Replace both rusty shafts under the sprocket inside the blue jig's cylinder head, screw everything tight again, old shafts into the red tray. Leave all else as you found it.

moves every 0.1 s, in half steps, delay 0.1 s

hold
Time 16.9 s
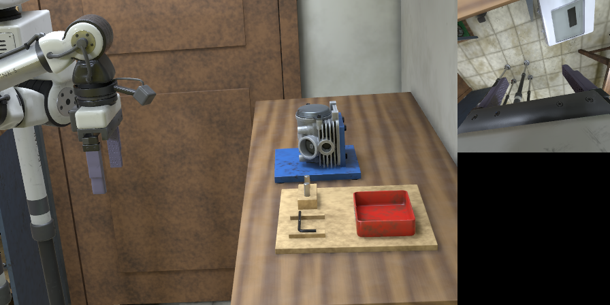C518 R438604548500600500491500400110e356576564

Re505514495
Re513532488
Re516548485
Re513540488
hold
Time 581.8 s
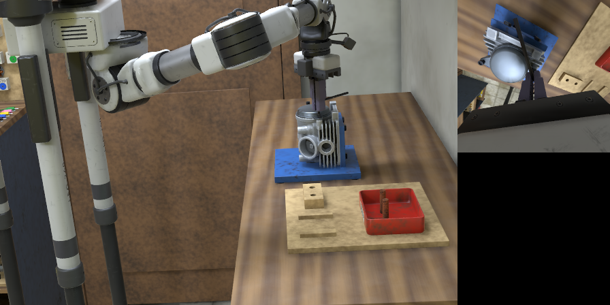C518 R541620678500600500535500406004e499560600

R500502498500618500500e502508498
R500502498500618500500
R500502500500618500500e502508498
R500502500500618500500
R500502500500618500500e500504498
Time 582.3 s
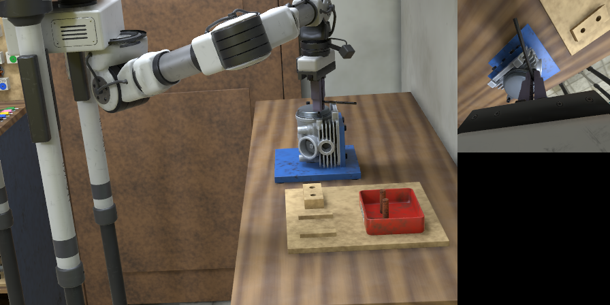C518 R541620678500600500441500419004e499561599

R500502498500618500500e500504498
R500500500500608500500
R500494500500568500500
R500490500500518500500
R500490500500456500500
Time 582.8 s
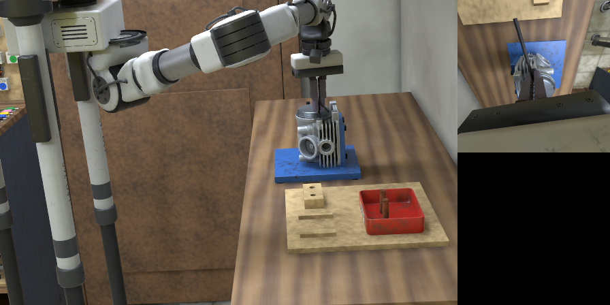C518 R541619678500600500401500490004e499559600

R500496500500406500500e507526495
R502500500500386500500
R500500500500384500500e509530498
R500500500500382500500e504514499
R500500500500382500500
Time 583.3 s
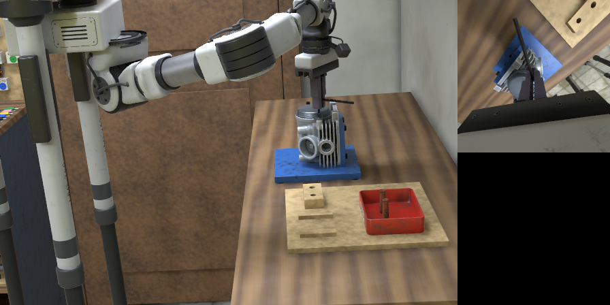C518 R541619678500600501445500417004e500566599

R500500500500382500500e508526500
R500500500500382500500
R500500500500382500500e508524502
R500500502500382500500
R500500500500382498500e507524504
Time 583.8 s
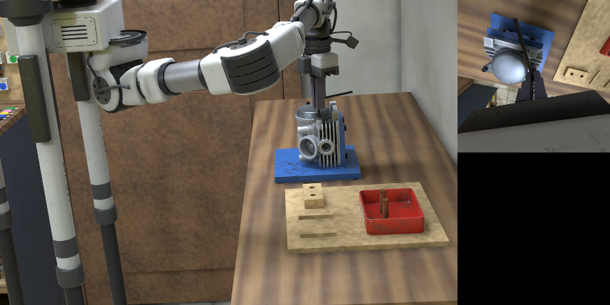C518 R541618678499600500559501419004e503574599

R500502500500384500500e504514501
R500500500500384500500e500492502
R500500502500382500500e500492502
R500500500500382498500
R500500500500382498500e498494500
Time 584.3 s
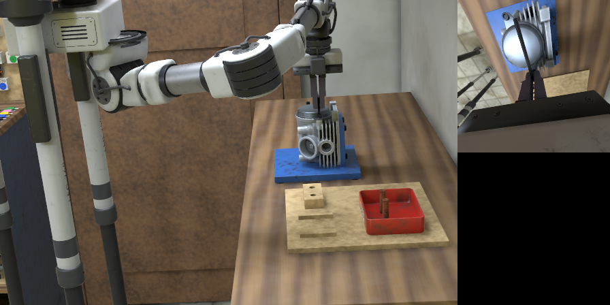C518 R541619678499600500600501505004e503575599

R500500500500382500500e496484499
R498498500500382500500
R498500500500382500500e502508500
R500500500500382500500e498490500
R500500500500382500500e500498500
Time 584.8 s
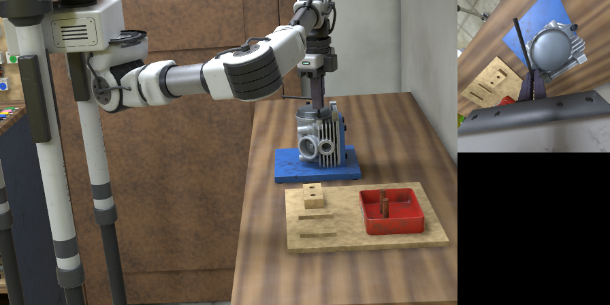C518 R541619678500600500540500591004e503575599

R500500500500384500500e502516498
R500500500500384500500e498494500
R500500500500390500500e496486499
R500500500500430500500
R500504500
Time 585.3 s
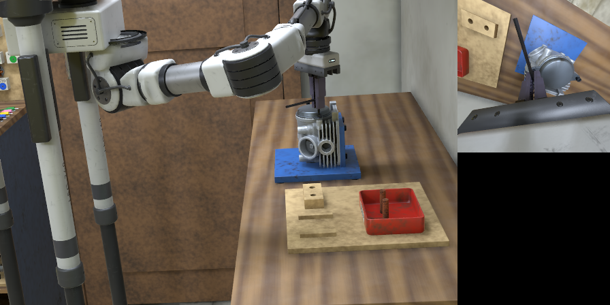C518 R541619678500600500442500582004e503574599

R502508500500496500500
R500510500
hold
hold
hold
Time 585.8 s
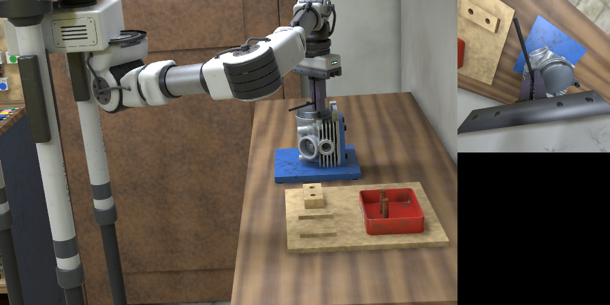C518 R541620678500600500439500579004e503575599

R500502500502550500500e496488499
R500502500502598500500
R500502500500616500500e494474501
R500502500500618502500
R500502502500618502500e493468503
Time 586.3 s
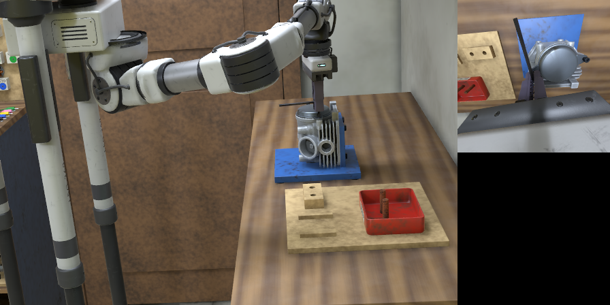C518 R541620678500600501514500599004e502571599

R500502502500618500500
R500502500500618500500e491468502
R500502500500616500500e491464504
R500502500500616502500
R500502500500618502500
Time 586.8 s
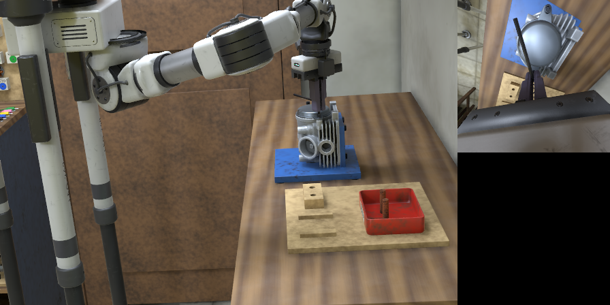C518 R541620678500600500594500533004e499562599

R500502500500618500500e500496502
R500502500500618500500
R500502500500618500500e502506500
R500502500500618500500
R500502500500618500500e502506500
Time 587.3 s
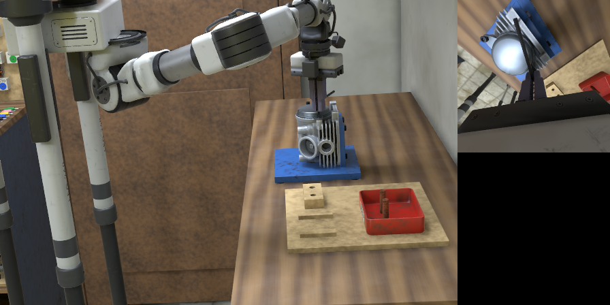C518 R541620678500600500572500430004e499560600

R500502500502618500500
R500502498502618500500
R500502498500618500500e502506498
R500502498500618500500
R500502500500618500500e502510498
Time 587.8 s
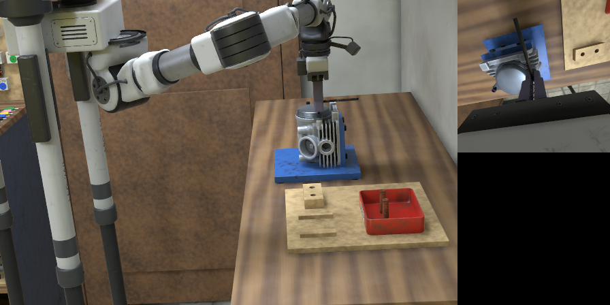C518 R541620678500600500481500402004e499560599

R500502500500618500500
R500502500500616502500e500496502
R500502498500618500500e502504500
R500500500500610500500
R500494500500568500500
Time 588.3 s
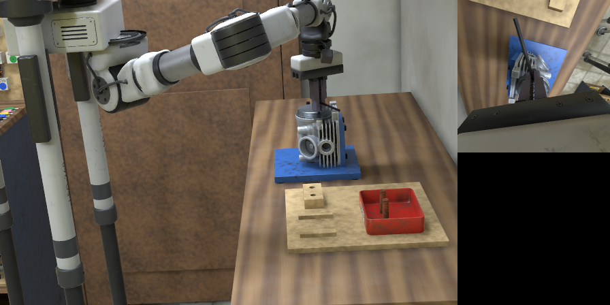C518 R541620678500600500402500481004e499560599

R500488500500516500500
R500490500500456500500
R500496500500408500500e509528496
R502500500500386500500
R500500500500382500500e507524497
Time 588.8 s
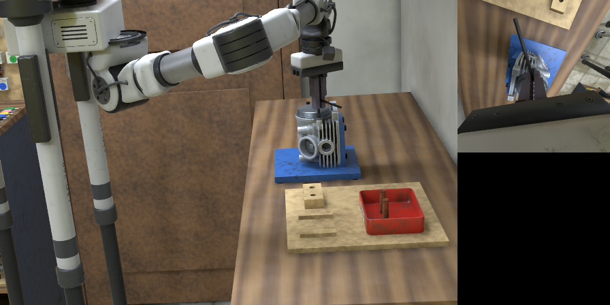C518 R541619678500600500414500448004e499563599

R500500500500382500500e504510501
R500500500500382500500
R500500500500382500500e508526500
R500502500500382500500
R500500500500384498500
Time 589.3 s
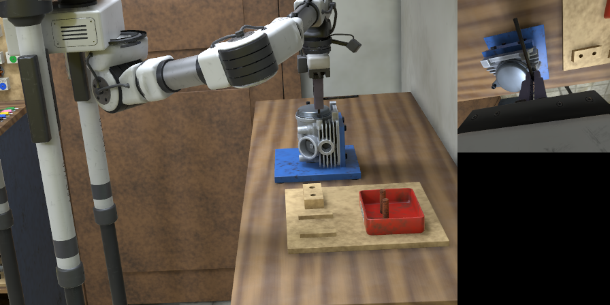C518 R542619678499600500519500402004e502571599

R500500502500384500500e508526502
R500500500500382500500
R500500500500382500500e504514501
R500500500500382500500e498490500
R500500502500382498500e498492500
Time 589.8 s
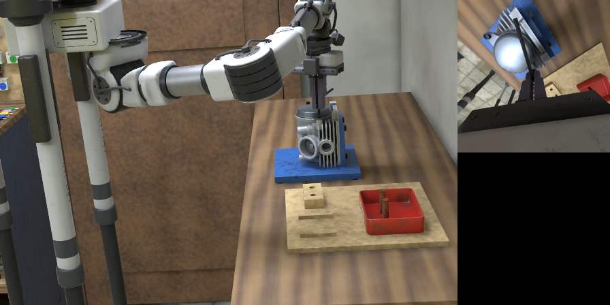C518 R541619678499600500596501472004e503575599

R500500502500382500500
R500500500500382500500e498494500
R500500500500382500500e495484497
R498498500500384500500
R500500500500382500500e502506500
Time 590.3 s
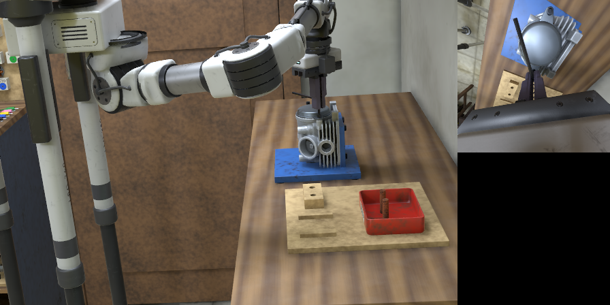C518 R541619678499600500568501573004e503576599

R502502500502382500500e496486499
R500500500500382500500
R498498500500382498500e502516498
R500500500500382500500e497490497
R500500500500392500500e496484499
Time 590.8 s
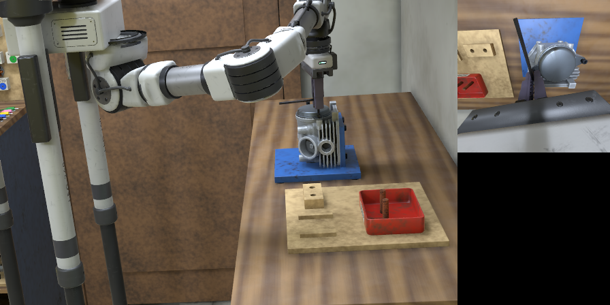C518 R541619679500600500476500597004e503576599

R500502500500432500500
R500506500
R500508500500496500500
R500508500
hold
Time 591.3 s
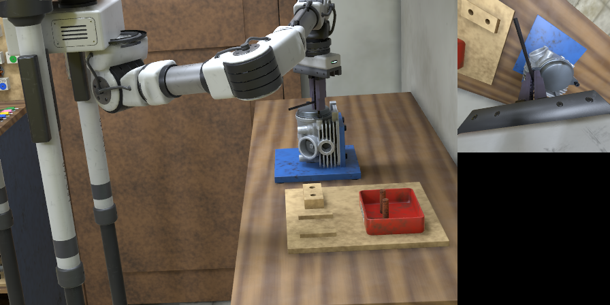C518 R541620678500600500439500579004e503575599

R500506500
hold
hold
R500502500500548500500e496486499
R500502500500598500500
R500502500500618500500e494472501
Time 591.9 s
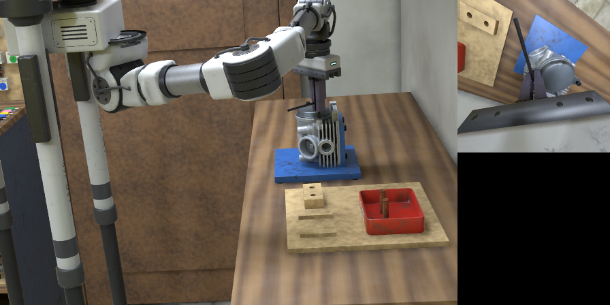C518 R541620678500600500460500591004e503573599

R500502500500618500500
R500502500500616500500e493470503
R500502500500618500500
R500502500500618502500e491468502
R500502500500618502500
